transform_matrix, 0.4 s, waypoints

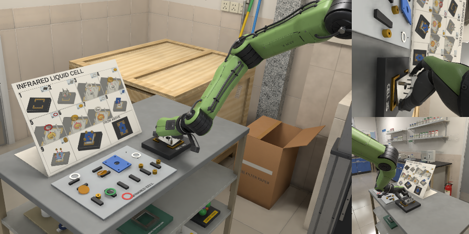R 101 -654 48, -69 -36 -63, 46 -89 0, 53, tips 16 1 125, 16 92 126, 6 46 62, -10 43 56. Base. Camera 1070 -47 658, -78 -47 -42, -54 84 7
matrix: 0.556 0.458 -0.694 0.101 0.289 -0.889 -0.355 -0.654 -0.779 -0.003 -0.627 0.048; gripper: 0.053; thumb: 0.016 0.001 0.125; index: 0.016 0.092 0.126; middle: 0.006 0.046 0.062; ring: -0.010 0.043 0.056
base: 0.000 0.000 0.000

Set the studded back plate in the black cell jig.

matrix: 0.561 0.458 -0.690 0.106 0.295 -0.889 -0.350 -0.650 -0.773 -0.008 -0.634 0.046; gripper: 0.038; thumb: 0.015 0.013 0.126; index: 0.016 0.080 0.127
